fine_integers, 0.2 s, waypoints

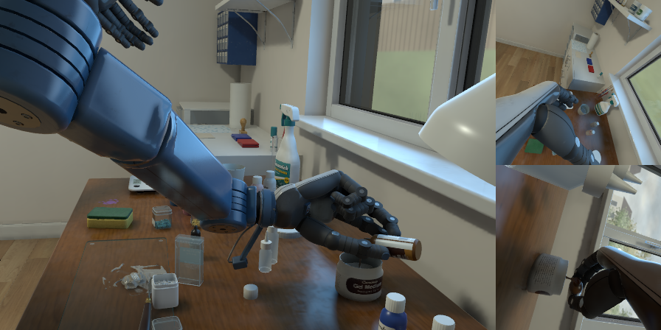R 1015 -142 105, 71 -66 -26, 71 66 25, 25, tips 21 43 176, 34 91 178, 9 88 178, -14 61 79, -31 59 72. L 643 329 485, 79 -19 -58, 8 -91 41, 136, tips 21 15 175, 30 -148 177, 6 -149 178, -18 -150 173, -40 -147 146. Camera 633 -786 397, 21 95 -23, 98 -21 4
101539,-14185,10517,8969,16092,-3398,2545,2101,4275,17643,3429,9088,17825,850,8813,17752,-1408,6050,7933,-3108,5939,7187,64337,32924,48528,25013,3561,12037,13630,2137,1547,17529,2990,-14848,17697,568,-14903,17791,-1778,-14990,17262,-3985,-14706,14584

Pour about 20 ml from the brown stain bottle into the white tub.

101553,-14165,10506,8967,16108,-3414,1100,2169,5257,17415,3311,8658,17708,839,8373,17570,-1418,6029,7955,-3033,5901,7220,64358,32976,48493,25012,3560,12047,13630,2137,1547,17529,2990,-14848,17696,568,-14902,17791,-1778,-14990,17262,-3985,-14706,14584
